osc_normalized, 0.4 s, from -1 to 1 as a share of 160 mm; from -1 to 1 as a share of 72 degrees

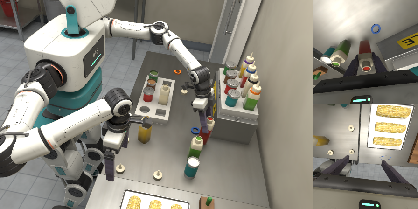R 360 -345 1057, 0 0 -100, 0 -100 0, 128. L 663 6 967, 34 -10 -93, 29 96 0, 48. Base. Camera 526 -849 1780, -9 75 -66, 97 21 11

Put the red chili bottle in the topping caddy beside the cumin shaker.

[0.000, 0.000, 0.000, 0.000, 0.000, 0.000, -1.00, -0.273, 0.328, 0.510, 0.006, -0.004, -0.193, 0.41, 0.000, 0.000, 0.000]
